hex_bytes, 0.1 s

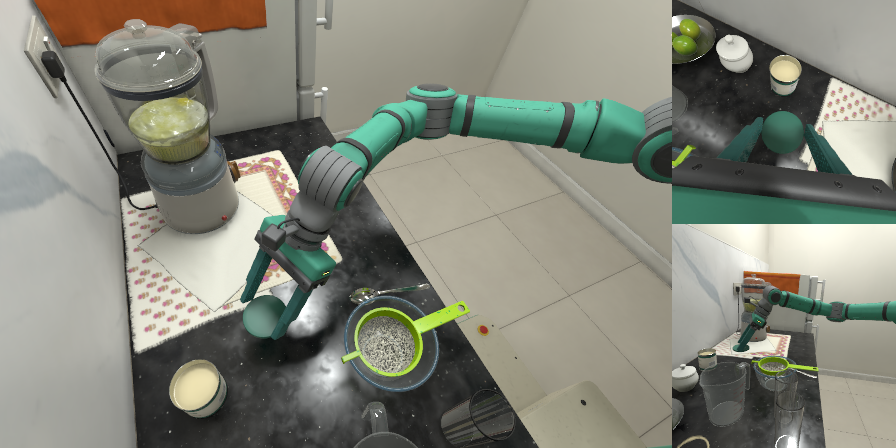R -85 564 240, -37 85 -37, -70 0 71, 78. Camera 668, 6 78 62, 100 -7 0

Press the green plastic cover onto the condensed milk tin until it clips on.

8AC7EC81C7E07FD822784
